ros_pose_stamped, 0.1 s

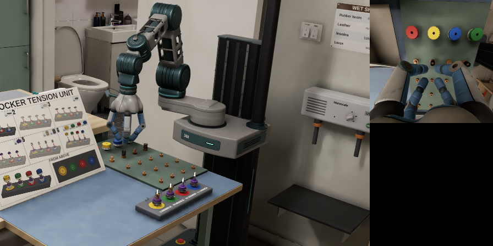R 442 -95 95, 0 0 -100, -70 72 0, 29, tips 0 -24 157, 24 0 158, 0 24 157, -24 0 158. Base. Camera 1753 1059 722, -78 -54 -31, -59 80 9
pose: {position: {x: 0.4417, y: -0.0952, z: 0.0950}, orientation: {x: -0.377, y: 0.926, z: 0.000, w: 0.001}}
gripper: {position: 0.0287}
thumb: {thumb_x: 0.0000, thumb_y: -0.0236, thumb_z: 0.1572}
index: {index_x: 0.0241, index_y: 0.0000, index_z: 0.1579}
middle: {middle_x: 0.0000, middle_y: 0.0241, middle_z: 0.1571}
ring: {ring_x: -0.0243, ring_y: 0.0000, ring_z: 0.1579}
base: {forward: 0.0000, left: 0.0000, turn_left: 0.000}

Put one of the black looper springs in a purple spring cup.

pose: {position: {x: 0.4378, y: -0.1025, z: 0.0762}, orientation: {x: -0.378, y: 0.926, z: -0.001, w: 0.001}}
gripper: {position: 0.0289}
thumb: {thumb_x: 0.0000, thumb_y: -0.0240, thumb_z: 0.1573}
index: {index_x: 0.0248, index_y: 0.0000, index_z: 0.1579}
middle: {middle_x: 0.0000, middle_y: 0.0239, middle_z: 0.1570}
ring: {ring_x: -0.0248, ring_y: 0.0000, ring_z: 0.1579}
